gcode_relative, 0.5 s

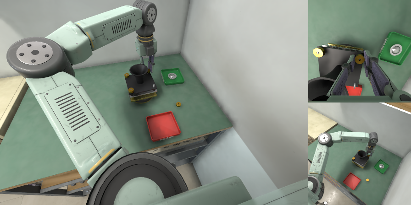R 755 -127 121, 1 0 -100, 20 -98 0, 24. Base. Head -15 52. Camera 229 -20 520, 60 -16 -79, -26 -96 0

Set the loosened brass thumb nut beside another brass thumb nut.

G91 G1 X0.1 Y-0.6 Z3.0 A0.1 B-0.1 C59.2 S14.8
